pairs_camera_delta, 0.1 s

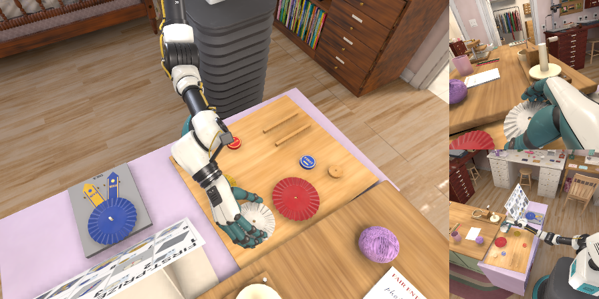R 79 159 622, 78 45 44, -3 72 -69, 79, tips 16 -3 125, 21 87 126, 4 94 126, -13 101 121, -28 95 107. Base. Camera 693, -2 -55 -84

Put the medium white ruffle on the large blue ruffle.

position x=-15 y=-17 z=+4 rotation rx=+0.1 ry=+0.3 rz=+0.4 grip=-15 thumb thumb_x=-1 thumb_y=+6 thumb_z=+1 index index_x=+0 index_y=+0 index_z=+0 middle middle_x=+0 middle_y=-4 middle_z=+0 ring ring_x=+0 ring_y=-2 ring_z=+0 little little_x=+1 little_y=-1 little_z=+0 | base forward=+0 left=+0 turn_left=+0.0
